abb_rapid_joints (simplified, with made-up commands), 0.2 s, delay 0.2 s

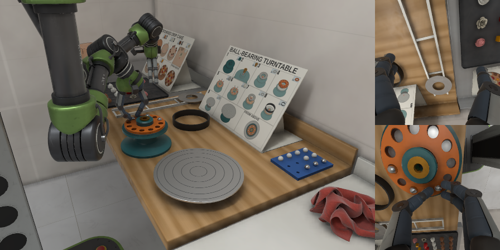R joints -57 -10 126 -36 -96 -126, 312 19 104, 0 0 -100, -99 13 0, 13, tips 0 -16 145, 12 15 147, -12 13 146. L joints 0 10 109 -36 -98 -126, 533 281 131, 0 -1 -100, 42 91 -1, 126, tips 0 86 139, 12 -85 140, -12 -85 140. Torso joints 662. Base. Camera -58 -837 522, 51 73 -45, 82 -57 0
T_ROB_R: MoveAbsJ [-57.3,-9.8,126.5,-35.9,-95.7,-125.7], v10, fine, tool0;
T_ROB_R: g_MoveTo 13.5;
T_ROB_R: Set_thumb [0.0,-16.5,144.9];
T_ROB_R: Set_index [11.5,14.9,146.6];
T_ROB_R: Set_middle [-11.5,13.3,145.9];
T_ROB_L: MoveAbsJ [-0.3,10.3,108.9,-35.8,-98.1,-126.4], v10, fine, tool0;
T_ROB_L: g_MoveTo 126.1;
T_ROB_L: Set_thumb [0.0,86.0,139.1];
T_ROB_L: Set_index [11.5,-84.8,140.0];
T_ROB_L: Set_middle [-11.5,-85.1,139.9];
Set_torso [661.9];
Set_base [0.0,0.0,0.0];

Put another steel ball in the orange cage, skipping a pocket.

T_ROB_R: MoveAbsJ [-56.8,-8.8,128.6,-36.2,-98.4,-127.4], v80, fine, tool0;
T_ROB_R: g_MoveTo 16.4;
T_ROB_R: Set_thumb [0.0,-17.0,144.9];
T_ROB_R: Set_index [11.5,16.6,146.6];
T_ROB_R: Set_middle [-11.5,16.1,146.9];
T_ROB_L: Set_thumb [0.0,86.3,139.0];
T_ROB_L: Set_index [11.5,-85.4,140.1];
T_ROB_L: Set_middle [-11.5,-84.8,140.6];
Set_base [0.1,0.0,0.0];
